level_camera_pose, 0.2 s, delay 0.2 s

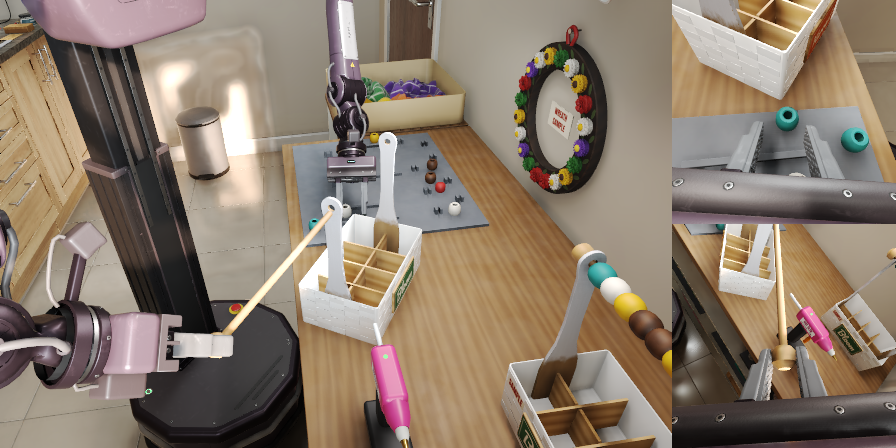R -148 385 339, 59 63 50, 80 -45 -39, 23. L 7 605 913, -3 68 -73, -100 0 4, 42. Base. Camera 656, -3 57 82, 100 5 0
R463596335559563550580455461023 L502651478497568427400500504042 B500500500

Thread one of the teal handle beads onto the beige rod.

R463596336559563551581455462013 L501655474497568427400500504042
